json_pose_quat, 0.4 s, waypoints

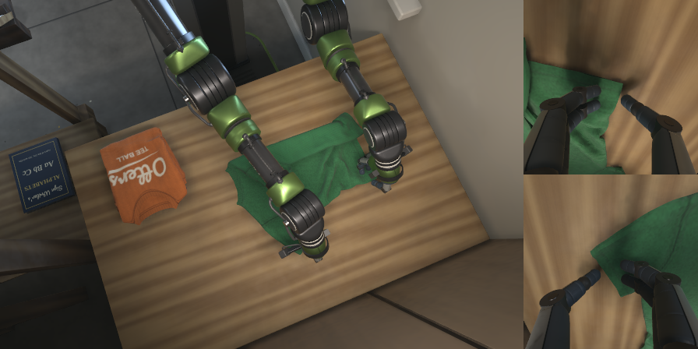R 806 -91 30, 0 0 -100, -100 -5 0, 28, tips 0 -23 146, 12 21 146, -12 22 146. L 726 160 30, 0 0 -100, 100 9 0, 28, tips 0 23 145, 12 -22 146, -12 -22 147. Base. Camera 754 -197 973, -18 8 -98, 44 90 0
{"right": {"position": [0.806, -0.091, 0.030], "rotation": [0.000, -0.726, 0.688, -0.002], "gripper": 0.028, "thumb": [0.000, -0.023, 0.146], "index": [0.012, 0.021, 0.146], "middle": [-0.012, 0.022, 0.146]}, "left": {"position": [0.726, 0.160, 0.030], "rotation": [0.001, -0.673, -0.740, 0.002], "gripper": 0.028, "thumb": [0.000, 0.023, 0.145], "index": [0.012, -0.022, 0.146], "middle": [-0.012, -0.022, 0.147]}, "base": [0.000, 0.000, 0.000]}

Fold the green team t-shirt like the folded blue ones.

{"right": {"position": [0.804, -0.090, 0.017], "rotation": [0.001, -0.726, 0.688, -0.002], "thumb": [0.000, -0.023, 0.145], "index": [0.012, 0.022, 0.146], "middle": [-0.012, 0.023, 0.146]}, "left": {"position": [0.725, 0.160, 0.017], "thumb": [0.000, 0.024, 0.145]}}
